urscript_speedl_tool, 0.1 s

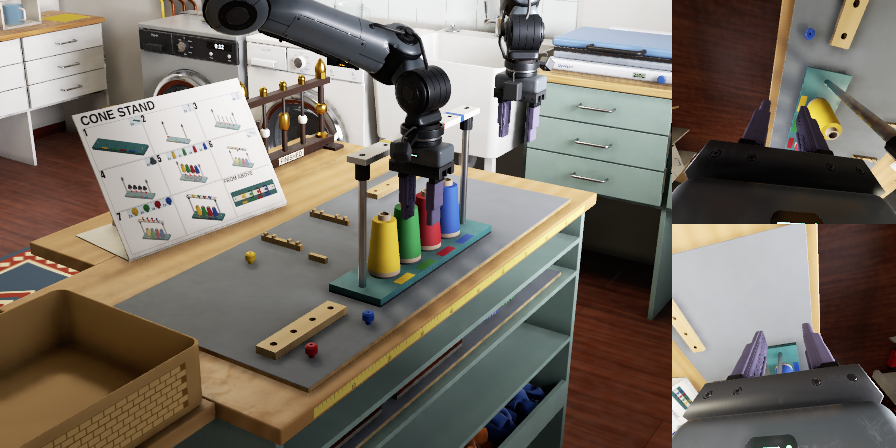R 371 555 1873, 0 100 0, 81 0 -59, 51. L 134 564 1442, 0 100 0, -81 1 59, 38. Base. Camera 742, 0 37 93, 100 1 0

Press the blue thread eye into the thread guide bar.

speedl(in_tool([0.000, 0.000, 0.000, 0.00, 0.00, 0.00]), a=5) # right
rq_move(118) # right
speedl(in_tool([0.154, 0.042, 0.158, 0.00, 0.00, 0.00]), a=5) # left
rq_move(152) # left
set_base([0.000, 0.000, 0.00])
